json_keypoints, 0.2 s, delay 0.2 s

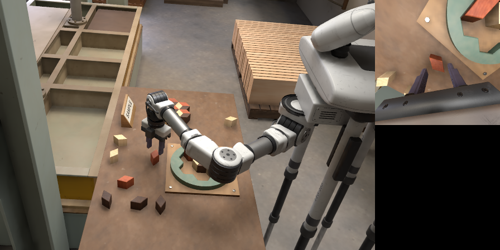R 740 -39 70, 0 0 -100, -81 59 0, 50. Base. Camera 683 1073 1020, -4 -80 -59, -100 -1 9
{"arm": {"points": [739.3, -39.5, 190.4, 767.9, -59.7, 70.4, 711.7, -18.7, 70.3]}, "base": [0.0, 0.0, 0.000]}

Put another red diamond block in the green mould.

{"arm": {"points": [739.7, -39.3, 168.7, 768.0, -59.7, 48.7, 712.1, -18.2, 48.7]}, "base": [0.0, -0.1, 0.000]}
